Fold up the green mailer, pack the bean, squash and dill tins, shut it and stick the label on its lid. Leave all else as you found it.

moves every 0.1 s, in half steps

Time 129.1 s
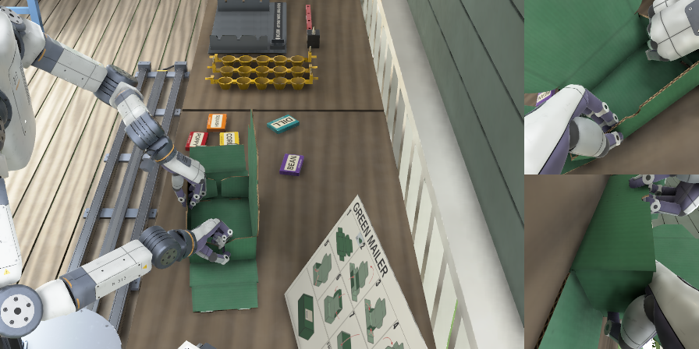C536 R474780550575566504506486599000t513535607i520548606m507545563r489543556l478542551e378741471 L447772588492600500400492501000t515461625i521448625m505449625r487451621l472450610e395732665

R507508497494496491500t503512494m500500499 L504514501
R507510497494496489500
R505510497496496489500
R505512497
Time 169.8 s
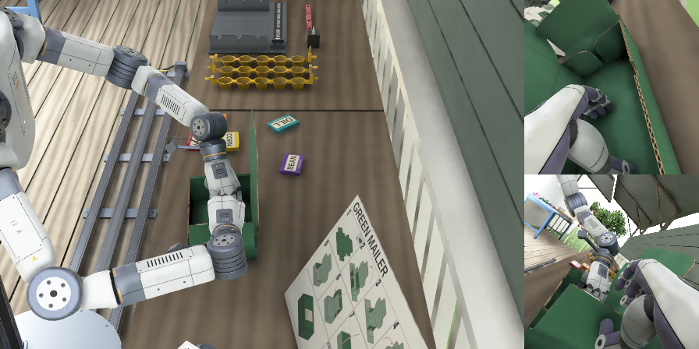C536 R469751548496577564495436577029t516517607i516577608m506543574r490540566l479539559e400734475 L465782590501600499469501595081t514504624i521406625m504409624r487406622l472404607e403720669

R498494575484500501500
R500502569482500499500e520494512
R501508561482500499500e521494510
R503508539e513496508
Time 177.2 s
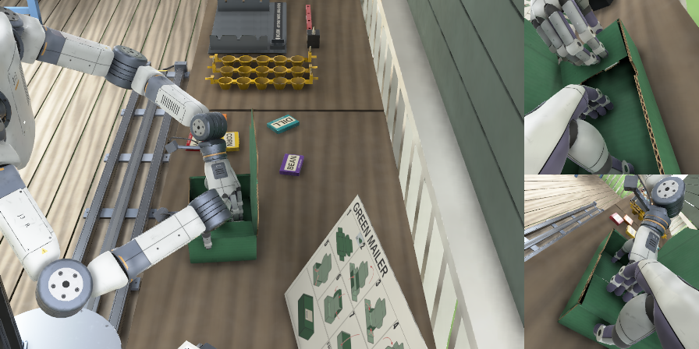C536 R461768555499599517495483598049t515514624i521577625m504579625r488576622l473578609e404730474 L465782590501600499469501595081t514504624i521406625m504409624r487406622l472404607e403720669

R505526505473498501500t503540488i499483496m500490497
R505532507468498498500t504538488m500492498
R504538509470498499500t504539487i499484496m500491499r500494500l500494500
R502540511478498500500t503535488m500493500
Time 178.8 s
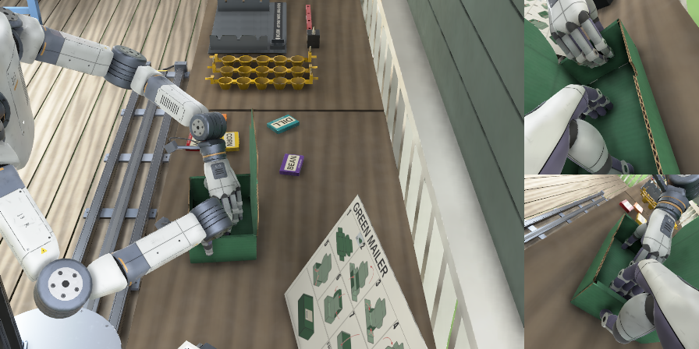C536 R462776551500599511494489599017t516534620i520565623m504567624r488570622l473572609e403730473 L465782590501600499469501595081t513504624i520406625m503409624r487406622l472404607e403720669

R503524496519498506500t503523491
R502524498511500504500
R502524500506500503500
R502522500
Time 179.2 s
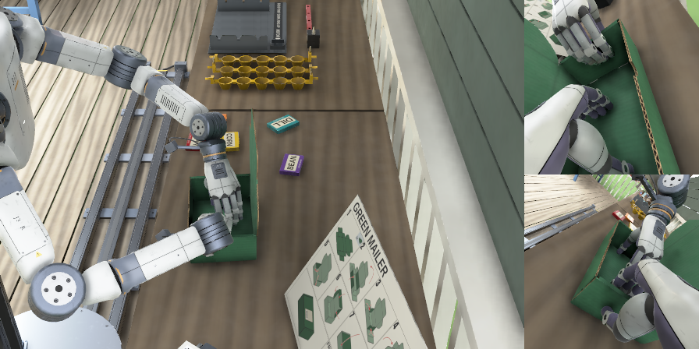C536 R462776550499598521494479598016t516538620i520568624m504569624r488570622l473572609e401731473 L465782590501600499469501595081t514504624i520406625m504409624r487406622l472404607e403720669

R502522500
hold
hold
R501520508506500503500
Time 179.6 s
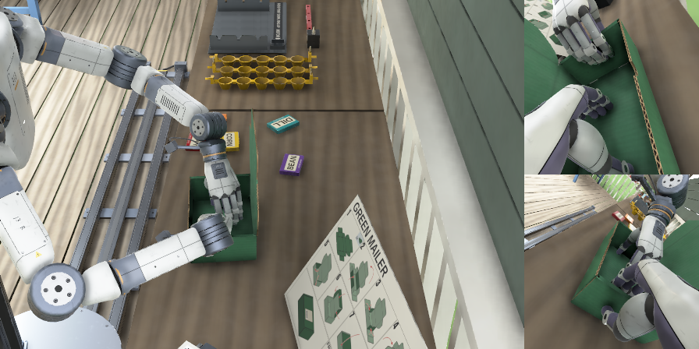C536 R462776550499598522494478597016t516538619i520568624m504569624r488570622l473572609e401731472 L465782590501600499469501595081t514504624i520406625m504409624r487406622l472404607e403720669

R502518513514500503500e493508505
R501518514
hold
hold
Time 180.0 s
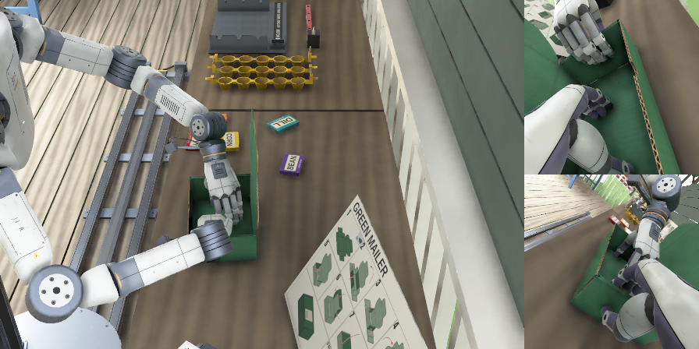C536 R462776550499596527494473596016t516537620i520568624m504569624r488570622l473572609e400731472 L465782590501600499469501595081t514505624i520407625m504409624r487406622l472404607e403720669

R500516510511498504500
R501516508520498504500m500495498
R500516510516500503500
hold
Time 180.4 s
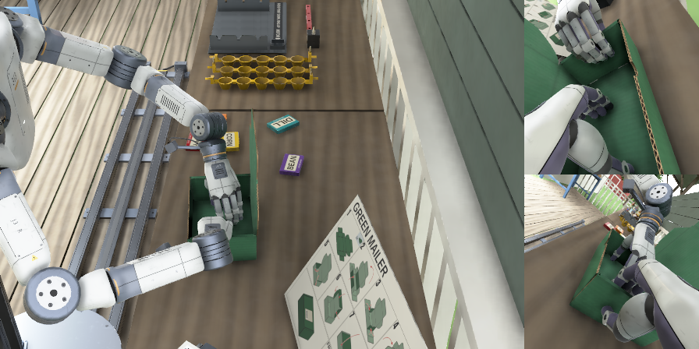C536 R462776550498594534494466594016t516538619i520568624m504569624r488570622l473572609e398733472 L465782590501600499469501595081t514505624i520407625m504409624r487406622l472404607e403720669

hold
R501516518486498501500
R500518522469498501500
R500520524462498499500
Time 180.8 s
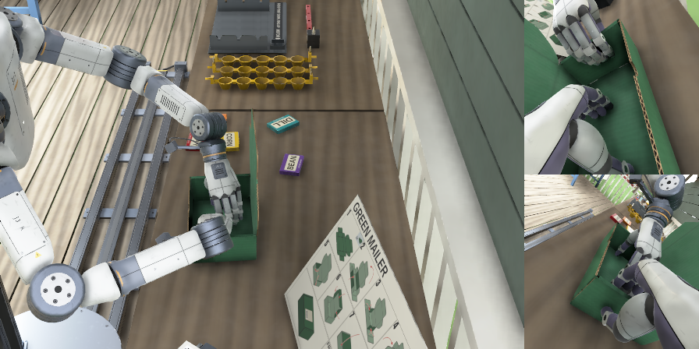C536 R462776550499598521494479598016t516536620i520567624m504568624r488570622l473572609e401731472 L465782590501600499469501595081t514505624i520407625m504409624r487406622l472404607e403720669

R500524522462500499500
R500528520465500500500
R501530516473500501500
R502528513493498503500
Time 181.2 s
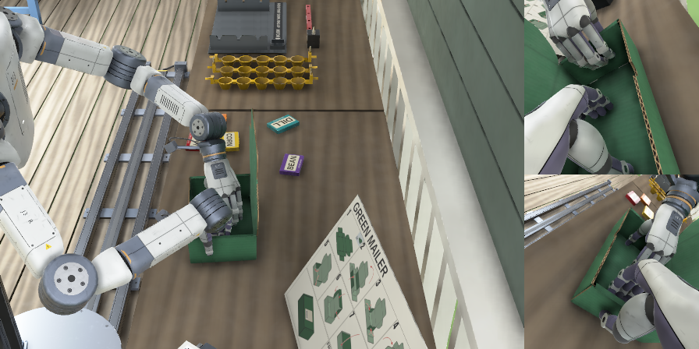C536 R462776552501600500494500600017t516532622i520563622m504565622r488570622l473572609e406728474 L465782590501600499469501595081t513504624i520406625m503409624r487406622l472404607e403720669

R501526506515498505500t503526489
R500524502528500505500
R502522500531500506500
R502522502531500506500
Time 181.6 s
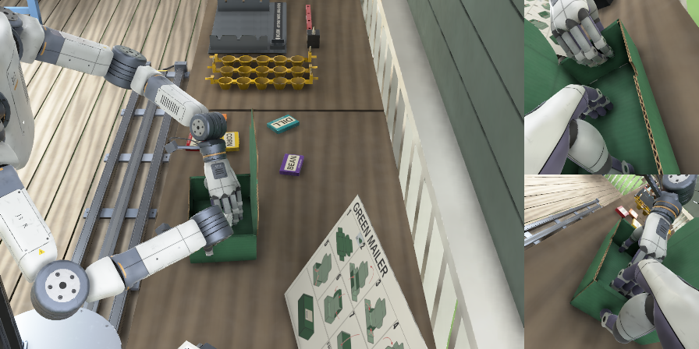C536 R462776551500598518494482598016t516534620i520565623m504566623r488570622l473572609e403729473 L465782590501600499469501595081t514504624i520407625m504409624r487406622l472404607e403720669

R501520504530500505500t503524490
R501518506520498504500
Rt503522491
hold
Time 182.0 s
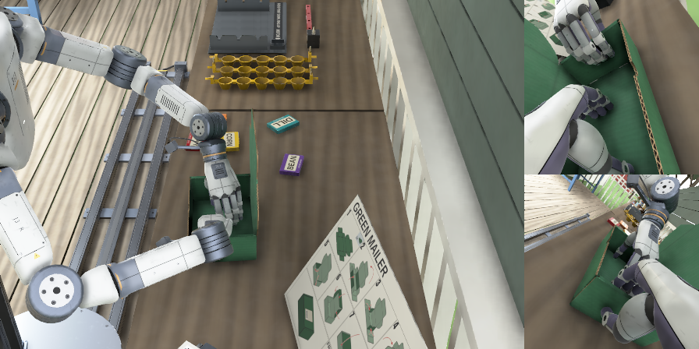C536 R462776550499596528494472596016t516536620i520566624m504567624r488570622l473572609e400731472 L465782590501600499469501595081t514505624i520407625m504409624r487406622l472404607e403720669

R502516511502500502500
hold
R501512508504500503500
R501508506506498503500
R501504506508498501500t503521492
R501500504508500501500i500487496
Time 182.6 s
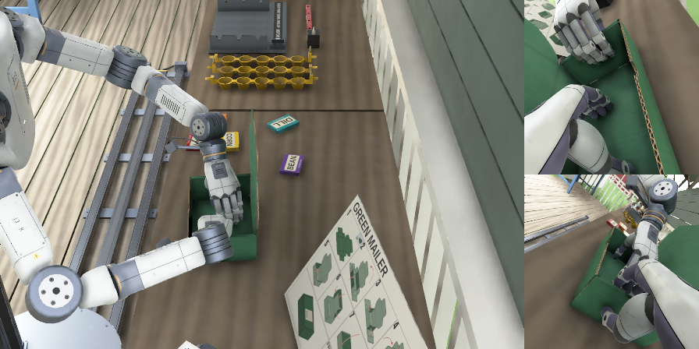C536 R462776550498595530494469595016t516536620i520567624m504568624r488570622l473572609e399732472 L465782590501600499469501595082t514505624i521407625m504409624r487406622l472404607e403720669

hold
R503500507506500501500t504527489i500480494m500489497r500493500l500494500
Rr500492500l500492500
Rt504527488
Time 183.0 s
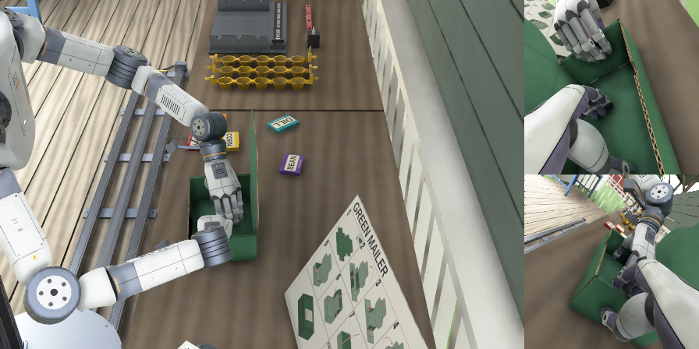C536 R462775550499594533494467594014t516536621i521565625m504565624r488566622l472567609e398732472 L465782590501600499469501595082t514505624i521407625m504409624r487406622l472404607e403720669

R503504507504498503500t504529486m501492497r500495498
R503504507i500483494r500495498l500497499
hold
hold
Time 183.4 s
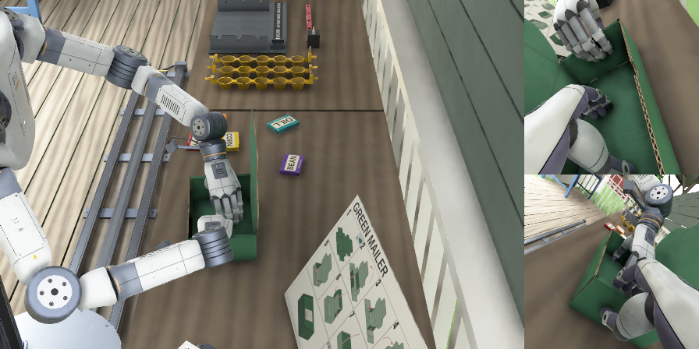C536 R462775550498594533494467594013t516536621i521563625m504564624r488564621l472565609e399732472 L465782590501600499469501595082t514505624i521407625m504409624r487406622l472404607e403720669

hold
hold
hold
hold
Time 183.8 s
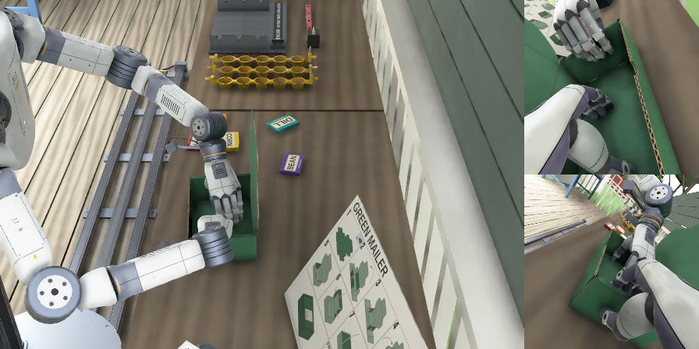C536 R462775550498594533494467594012t516536621i521563625m504564624r488564621l472564609e399732472 L465782590501600499469501595082t514505624i521407625m504409624r487406622l472404607e403720669

hold
R502502502504500501500t504530485m500494498r500497499l500499500
R502500500506500501500
R503498496508500501500
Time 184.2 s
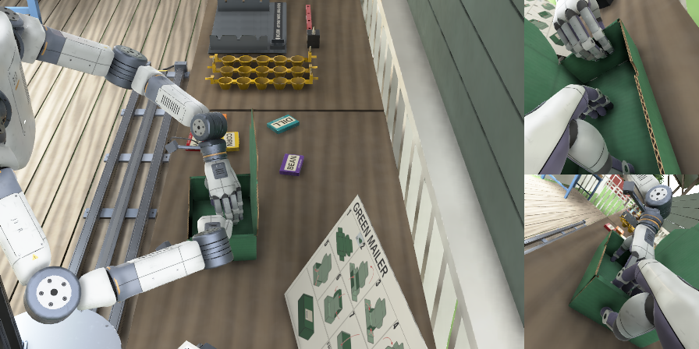C536 R462775550498594534494466594012t516537621i521563625m504564624r488564621l472565609e398732472 L465782590501600499469501595082t514505624i521407625m504409624r487406622l472404607e403720669

R503496494510500502500
R503496494
R503496494506502501500t505532484i499480493m500490497l501497500
hold
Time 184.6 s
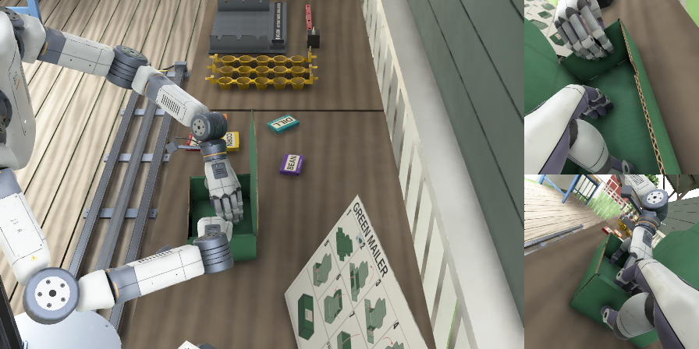C536 R462775549498593538493462592010t516538621i521563625m504564624r487564621l472566609e397733472 L465782590501600499469501595082t514505624i521407625m504409624r487406622l472404607e403720669

hold
Rt505531483i498480491m501490496
hold
hold
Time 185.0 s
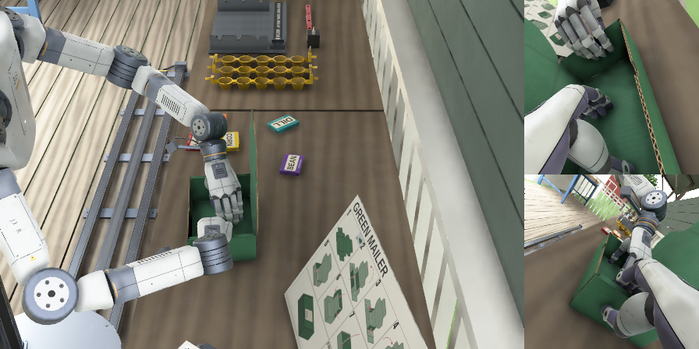C536 R462775549498592538494462592007t516539622i521561625m504562625r487564621l473566610e397733472 L465782590501600499469501595082t514505624i521407625m504409624r487406622l472404607e403720669

hold
Rt505532482i500481493m500491497l501496499
R504496499502500502500t505529485i500483494m500492498r500499500
R504502501496500501500t504524488i500486495m500494498
